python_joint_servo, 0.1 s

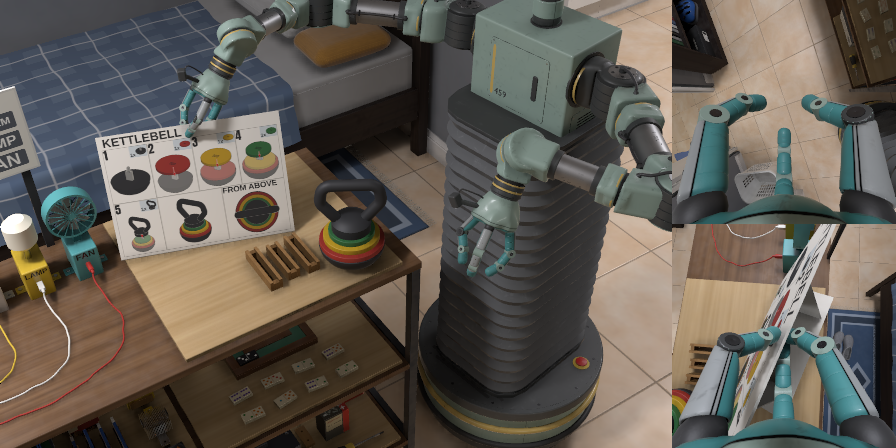R joints 96 58 -89 75 -123 69 -53, 690 -466 1099, 65 -4 -76, -45 -83 -34, 0, tips 0 -12 145, 4 1 146, -6 2 146. L joints 92 56 -84 127 -148 107 -57, 509 259 1061, 50 5 -87, -4 -100 -8, 47, tips 0 31 147, 27 -16 147, -27 -15 146. Torso joints 402. Base. Camera 1456 1032 2202, -47 -60 -65, -76 65 -4
right.servo_j([1.675, 1.007, -1.554, 1.307, -2.147, 1.205, -0.931])
right.gripper.move(0.000)
right.move_thumb(0.000, -0.012, 0.145)
right.move_index(0.004, 0.001, 0.146)
right.move_middle(-0.006, 0.002, 0.146)
left.servo_j([1.607, 0.972, -1.465, 2.215, -2.580, 1.866, -0.994])
left.gripper.move(0.047)
left.move_thumb(0.000, 0.031, 0.147)
left.move_index(0.027, -0.016, 0.147)
left.move_middle(-0.027, -0.015, 0.146)
torso.move(0.402)
base.move(0.000, 0.000, 0.000)

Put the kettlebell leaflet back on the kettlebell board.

right.servo_j([1.753, 0.888, -1.632, 1.270, -2.244, 1.330, -0.931])
right.gripper.move(0.005)
right.move_thumb(0.000, 0.000, 0.139)
right.move_index(-0.015, -0.009, 0.133)
right.move_middle(0.012, -0.006, 0.133)
left.servo_j([1.609, 0.973, -1.463, 2.217, -2.578, 1.867, -0.995])
left.move_thumb(0.000, 0.032, 0.147)
left.move_middle(-0.028, -0.016, 0.147)
